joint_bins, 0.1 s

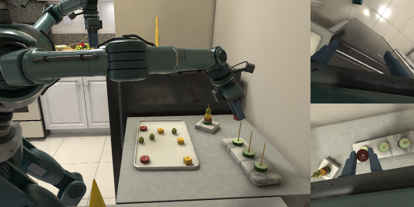R joints 98 42 -105 63 -99 61 43, 679 -362 136, 47 -13 -87, -28 -96 -1, 28. L joints 137 57 -103 119 125 -101 62, 329 229 308, 0 0 -100, 0 100 0, 110. Torso joints 340. Base. Camera 151 -891 430, 38 86 -35, 92 -40 0

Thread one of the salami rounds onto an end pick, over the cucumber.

127 127 128 124 129 127 126 62 128 128 128 128 128 128 128 255 128 128 128 128
